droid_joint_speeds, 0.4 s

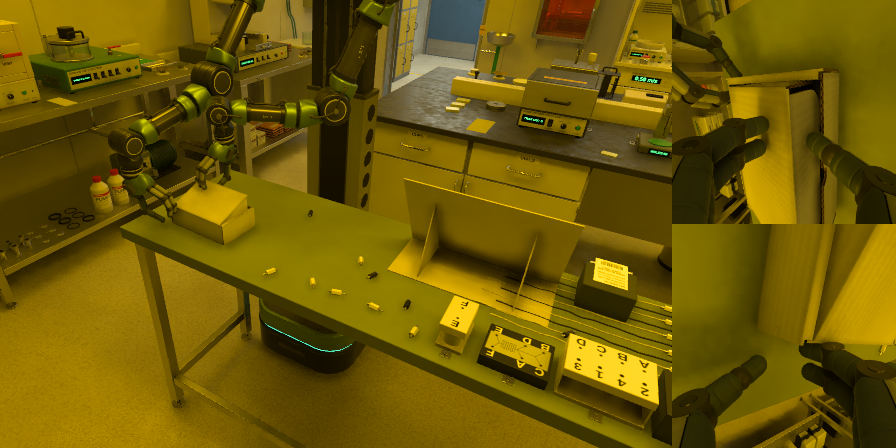R joints 6 31 46 -2 -76 -113, 604 -202 896, -18 59 -79, -23 75 62, 29, tips 0 -24 146, 12 22 146, -12 23 146. L joints -47 15 80 4 -102 34, 469 -146 953, 53 -13 -84, -82 20 -54, 33, tips 0 28 145, 12 -21 146, -12 -23 146. Torso joints 793. Base. Camera 1392 811 1608, -75 -41 -52, -50 87 4

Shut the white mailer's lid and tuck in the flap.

[0.00, 0.00, 0.00, 0.00, 0.00, 0.00, 0.75, 0.000, 0.000, 0.000, 0.000, -0.002, -0.001, 0.000, 0.000, 0.000, -0.04, -0.12, 0.22, 0.03, -0.14, 0.04, 0.81, 0.000, -0.003, -0.002, 0.000, 0.003, 0.000, 0.000, 0.003, 0.000, 0.000, 0.000, 0.000, 0.000]
